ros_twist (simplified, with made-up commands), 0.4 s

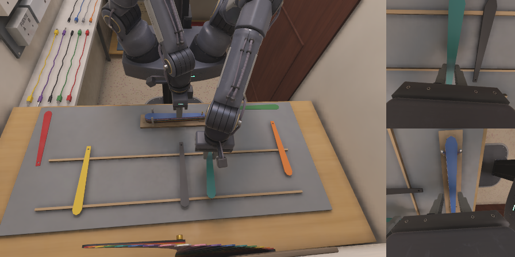R 389 -4 917, 0 0 -100, -100 -5 0, 35. L 569 91 901, 1 0 -100, -8 -100 0, 19. Base. Camera 857 -36 1552, -52 10 -85, 8 99 7

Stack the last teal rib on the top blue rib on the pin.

right_twist: {linear: {x: 0.105, y: -0.179, z: 0.009}, angular: {x: 0.00, y: 0.00, z: 0.85}}
right_gripper: {position: 0.035}
left_twist: {linear: {x: -0.109, y: -0.049, z: 0.039}, angular: {x: 0.00, y: 0.00, z: -0.88}}
left_gripper: {position: 0.013}
cmd_vel: {linear: {x: 0.000, y: 0.000}, angular: {z: 0.000}}
